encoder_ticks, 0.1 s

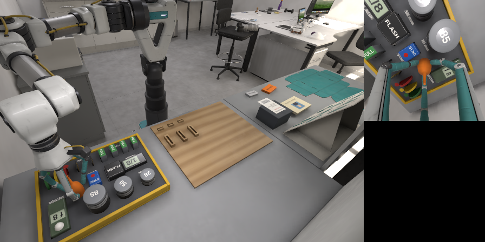R joints 95 69 -100 89 90 -80 79, 577 -530 60, 2 0 -100, 52 -85 1, 35, tips 0 -24 199, 21 12 199, -21 12 199. Torso joints 319. Base. Camera 979 -419 598, -63 41 -65, 51 86 5
3132,2836,908,3064,3072,1133,2942,35,0,-24,199,21,12,199,-21,12,199,319,0,0,2048

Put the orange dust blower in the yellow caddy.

3125,2834,907,3060,3070,1141,2941,21,0,-9,195,1,0,192,-1,2,192,319,0,0,2048
